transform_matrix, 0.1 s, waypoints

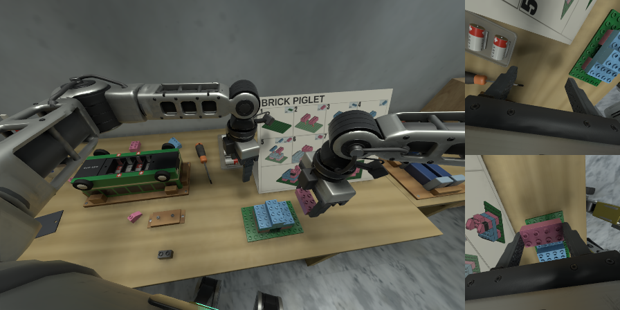R 345 -129 101, 0 -1 -100, -94 -33 0, 63. L 412 58 107, 0 0 -100, -85 -53 0, 82. Base. Head 12 46. Camera 118 17 465, 67 15 -72, 21 -98 0
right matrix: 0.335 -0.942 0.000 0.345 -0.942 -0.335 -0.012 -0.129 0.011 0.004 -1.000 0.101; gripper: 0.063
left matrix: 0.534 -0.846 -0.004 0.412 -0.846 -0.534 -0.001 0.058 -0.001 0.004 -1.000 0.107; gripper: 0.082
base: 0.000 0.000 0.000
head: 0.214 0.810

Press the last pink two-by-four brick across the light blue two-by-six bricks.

right matrix: 0.360 -0.933 -0.002 0.330 -0.933 -0.360 -0.003 -0.095 0.002 0.003 -1.000 0.098; gripper: 0.053
left matrix: 0.517 -0.856 -0.002 0.444 -0.856 -0.517 0.002 0.104 -0.003 0.001 -1.000 0.103
base: 0.000 0.000 -0.001
head: 0.221 0.807
